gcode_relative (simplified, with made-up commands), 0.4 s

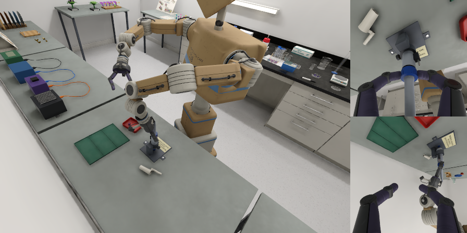R 503 -43 279, 26 83 -50, -95 30 0, 46, tips 0 -32 146, 0 31 146. L 377 198 127, -37 -2 -93, 5 -100 1, 26, tips 0 22 130, 0 -20 130. Base. Camera 541 752 808, -31 -66 -68, -93 35 9

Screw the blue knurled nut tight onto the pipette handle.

T1 G91 G1 X0.0 Y-0.3 Z0.0 A0.0 B0.0 C0.0 S45.8
T2 G91 G1 X1.2 Y2.2 Z0.4 A0.2 B0.1 C-42.4 S10.7
T2 M100 (thumb) 0.0 1.1 0.6
T2 M100 (index) 0.0 -1.9 1.3
